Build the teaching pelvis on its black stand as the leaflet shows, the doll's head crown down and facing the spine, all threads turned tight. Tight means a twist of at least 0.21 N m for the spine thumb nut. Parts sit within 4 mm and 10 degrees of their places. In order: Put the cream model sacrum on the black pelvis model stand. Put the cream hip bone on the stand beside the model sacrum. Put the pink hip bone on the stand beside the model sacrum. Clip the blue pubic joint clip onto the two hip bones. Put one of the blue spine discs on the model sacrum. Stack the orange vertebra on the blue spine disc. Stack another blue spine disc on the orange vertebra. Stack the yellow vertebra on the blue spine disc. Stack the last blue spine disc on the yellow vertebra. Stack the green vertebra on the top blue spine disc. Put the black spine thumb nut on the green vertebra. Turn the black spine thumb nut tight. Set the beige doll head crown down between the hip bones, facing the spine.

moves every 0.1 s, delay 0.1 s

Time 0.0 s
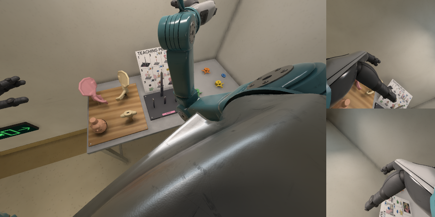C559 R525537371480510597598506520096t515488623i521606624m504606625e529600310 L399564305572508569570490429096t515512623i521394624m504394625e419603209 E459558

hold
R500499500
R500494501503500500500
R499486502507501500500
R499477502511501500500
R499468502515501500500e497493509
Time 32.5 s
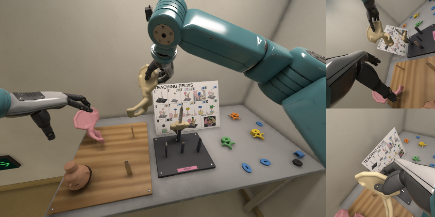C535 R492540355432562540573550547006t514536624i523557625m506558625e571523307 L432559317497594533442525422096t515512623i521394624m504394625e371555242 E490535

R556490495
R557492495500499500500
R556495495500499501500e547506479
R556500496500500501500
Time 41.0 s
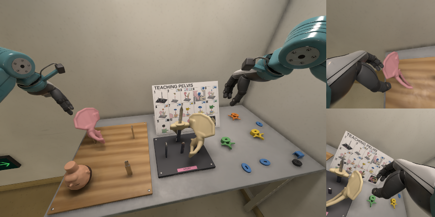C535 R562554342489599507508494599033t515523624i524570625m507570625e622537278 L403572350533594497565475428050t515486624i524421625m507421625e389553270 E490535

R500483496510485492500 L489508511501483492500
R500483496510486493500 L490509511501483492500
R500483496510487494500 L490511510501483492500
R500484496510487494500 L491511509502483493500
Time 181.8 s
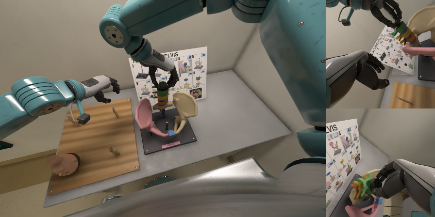C555 R501579333500600500600500503033t515523625i524570625m506571626e539507312 L449590329503595532450529419032t515477625i523430626m507430625e379563249 E485555

hold
hold
R500501500500499500500
R500501500500500500500
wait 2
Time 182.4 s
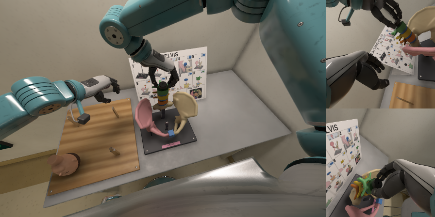C555 R501579333500600500600500504036t515521625i524572625m506572626e539507312 L449590329503595532450529419032t515477625i523430626m507430625e379563249 E485555

hold
R500500500500499500500
R500500500500500500500
hold
hold
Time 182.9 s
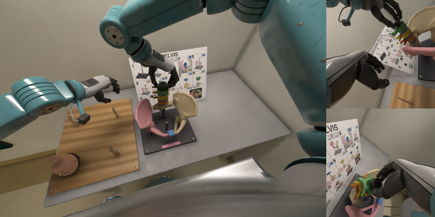C555 R501579333500600500600500503036t515521625i524572625m506572626e539507312 L449590329503595532450529419032t515477625i523430626m507430625e379563249 E485555

hold
R500500500500499500500
hold
R500499500500501500500
hold
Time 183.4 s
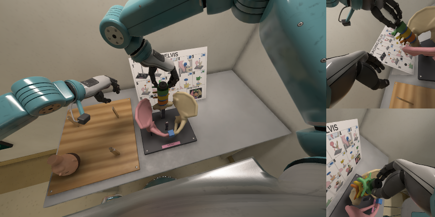C555 R501579333500600500600500504036t515521625i524572625m506572626e539507312 L449590329503595532450529419032t515477625i523430626m507430625e379563249 E485555

hold
hold
R500501500500499500500
hold
hold
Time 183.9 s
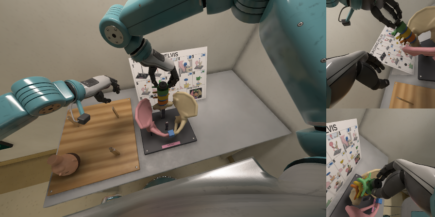C555 R501579333500600500600500503036t515521625i524572625m506572626e539507312 L449590329503595532450529419032t515477625i523430626m507430625e379563249 E485555

R500500500500501500500
hold
hold
R500500500500499500500
